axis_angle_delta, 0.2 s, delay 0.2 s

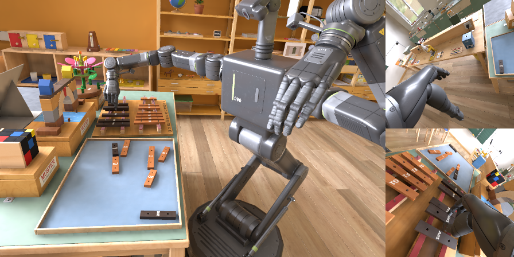R 342 -645 80, -1 0 -100, 50 87 0, 10, tips 15 29 125, 15 64 126, 7 44 68, -10 41 60, -21 40 54. L 415 340 403, 0 0 -100, -100 0 0, 96, tips 15 12 123, 21 -106 124, 4 -106 125, -13 -107 122, -28 -104 102. Base. Camera 862 548 586, -60 -67 -44, -76 65 7

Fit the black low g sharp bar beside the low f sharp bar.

right position: 0.0 -0.1 -0.9; gripper: 0.0; thumb: 0.1 0.7 -0.2; index: 0.1 -0.7 -0.2; middle: 0.0 0.0 0.0; ring: 0.0 0.0 0.1; little: 0.0 0.0 0.0
left position: 0.0 0.0 0.0; rotation: -0.88 0.48 0.03 0.1
base: 0.0 0.0 0.0
